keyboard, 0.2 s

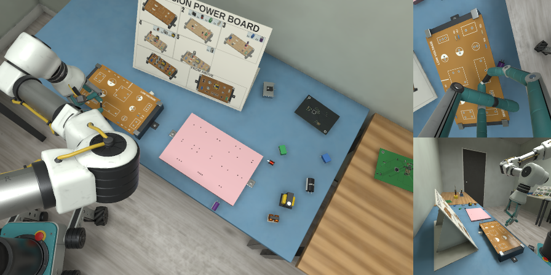R -299 885 431, 26 96 5, -95 27 -16, 46, tips 0 54 154, 15 8 200, -16 8 200. Base. Camera 983, 3 94 34, 100 -3 0

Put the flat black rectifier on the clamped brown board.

> a16 f2 w16 i3 q17 l6 x15
